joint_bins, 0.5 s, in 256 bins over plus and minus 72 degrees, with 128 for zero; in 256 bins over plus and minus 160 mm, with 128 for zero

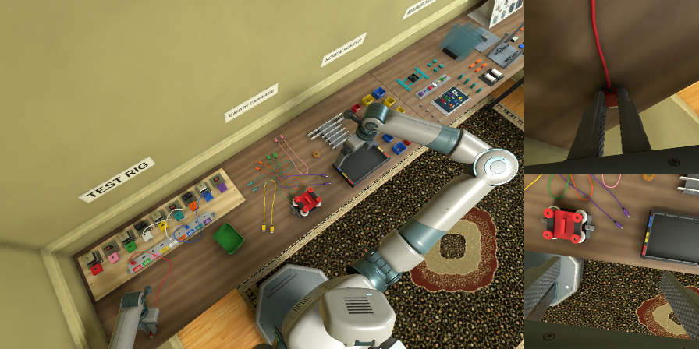R joints -5 124 16 113 124 -85 27, 438 -459 404, 0 0 -100, 0 -100 0, 128. L joints 92 73 -123 99 81 -87 -7, 396 610 20, -38 27 -88, -58 -82 0, 16. Torso joints 694. Base. Camera 245 124 1353, 32 -24 -92, -59 -81 0

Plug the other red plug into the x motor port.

128 128 128 128 128 128 128 255 139 133 136 132 128 117 125 0 128 128 128 128
